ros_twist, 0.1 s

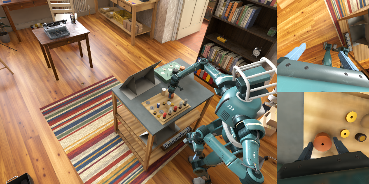R 400 -393 37, 1 1 -100, 48 88 1, 68. L 367 271 208, 0 0 -100, 0 -100 0, 110. Base. Camera 770 847 1282, -3 -71 -70, -100 -1 5

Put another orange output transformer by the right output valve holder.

right_twist: {linear: {x: 0.008, y: -0.005, z: -0.005}, angular: {x: 0.00, y: 0.00, z: 0.00}}
right_gripper: {position: 0.047}
left_twist: {linear: {x: 0.000, y: 0.000, z: 0.000}, angular: {x: 0.00, y: 0.00, z: 0.00}}
left_gripper: {position: 0.110}
cmd_vel: {linear: {x: 0.000, y: 0.000}, angular: {z: 0.00}}
